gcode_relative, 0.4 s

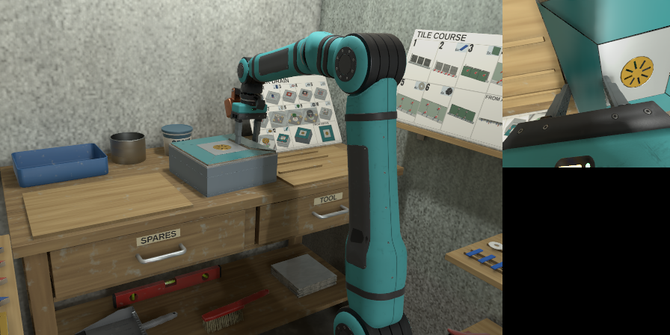R 721 -64 112, -1 7 -100, -5 100 7, 59. Camera -466 682 517, 79 -51 -34, -53 -85 3

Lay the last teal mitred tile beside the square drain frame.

G91 G1 X-0.2 Y-0.4 Z-1.1 A0.0 B0.1 C-0.2 S74.0
